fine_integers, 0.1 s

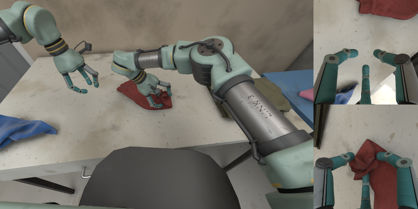R 520 1 810, 10 -58 -81, -13 80 -59, 56, tips 0 -36 146, 31 17 146, -31 18 146. L 491 298 897, 0 -26 -97, -1 -97 26, 39, tips 0 28 146, 24 -14 147, -24 -14 146. Base. Head 3 50. Camera 103 7 1261, 64 3 -77, 5 -100 0
52031,112,80996,-2404,29299,-9533,5551,0,-3609,14621,3086,1743,14627,-3095,1785,14601,49111,29754,89738,28832,-143,11,3936,0,2786,14639,2411,-1393,14675,-2368,-1365,14640,0,0,0,519,8709

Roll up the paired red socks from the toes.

51915,655,80926,-2448,29609,-8791,6737,0,-3809,14621,3286,1943,14627,-4137,2454,14582,49108,29739,89742,28834,-144,11,3941,0,2753,14656,2448,-1454,14664,-2381,-1362,14635,3,-1,0,513,8707
